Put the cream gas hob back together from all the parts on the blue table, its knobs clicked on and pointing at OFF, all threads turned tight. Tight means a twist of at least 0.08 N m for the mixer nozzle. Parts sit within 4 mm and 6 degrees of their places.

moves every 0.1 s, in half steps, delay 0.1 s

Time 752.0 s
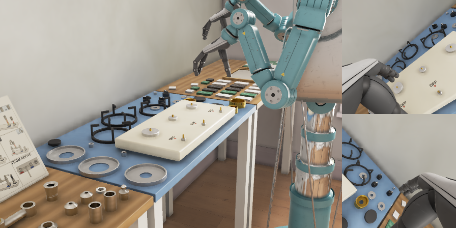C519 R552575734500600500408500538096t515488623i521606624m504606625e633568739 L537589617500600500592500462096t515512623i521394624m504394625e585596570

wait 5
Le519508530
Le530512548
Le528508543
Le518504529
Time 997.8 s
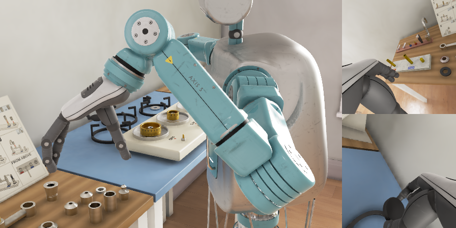C519 R433632631499600500400499499028t515517624i516576626m506544563e527570659 L465572404500600500597500524096t515512623i521394624m504394625e537574390

R623490536498476499500
R623490536498476499500
R622490537498476499500e628488493
R622488537498474499500
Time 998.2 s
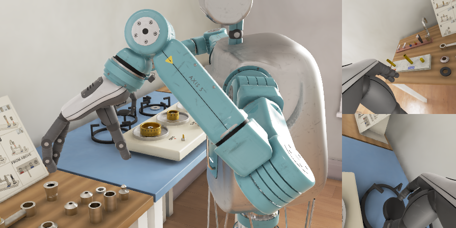C519 R455631638499600500401499484028t515517624i516576626m506544563e547567661 L465572404500600500597500524096t515512623i521394624m504394625e537574390

R620490536498474499500t502514498i500486498m500501500
R622490537501476498500
R611494534500478500500e601504458
R598500530500480500500e581514459
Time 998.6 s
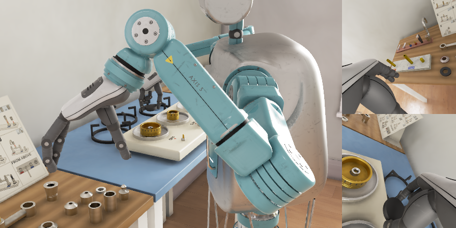C519 R484628646500600500406500465028t516517624i515576626m506545563e578565653 L465572404500600500597500524096t515512623i521394624m504394625e537574390

R580508524498482499500
R559510520498488499500
R536508513498492499500
R516504506
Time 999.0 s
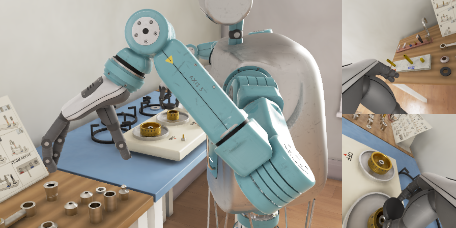C519 R499630650499600499411499455028t516517624i515576626m506545563e587568648 L465572404500600500597500524096t515512623i521394624m504394625e537574390

R503500503501500498500
R500500500
hold
hold
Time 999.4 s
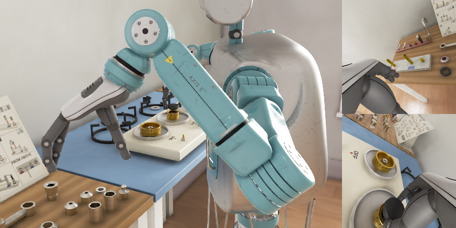C519 R500630651500600500411500454028t516517624i515576626m506545563e587567647 L465572404500600500597500524096t515512623i521394624m504394625e537574390

R499508502
R496516502
R496518502t500514498
R499514502
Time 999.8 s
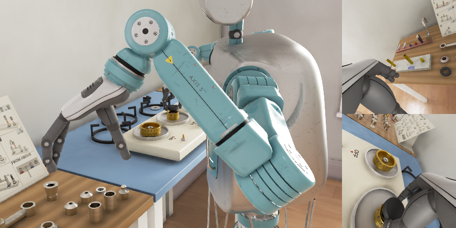C519 R500632651500600500411500454028t516517624i515576626m506545563e587568648 L465572404500600500597500524096t515512623i521394624m504394625e537574390

R500512500
R500510500
hold
R500502500
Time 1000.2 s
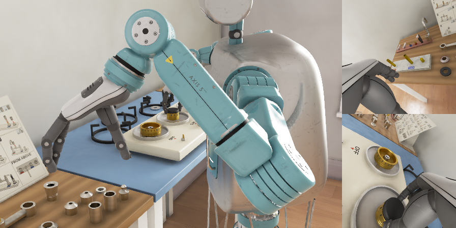C519 R499635651500600500411500454028t516517624i515576626m506545563e586568648 L465572404500600500597500524096t515512623i521394624m504394625e537574390

hold
Rt499514498
hold
Rt500507499i501493499
Rt501500500i500500501
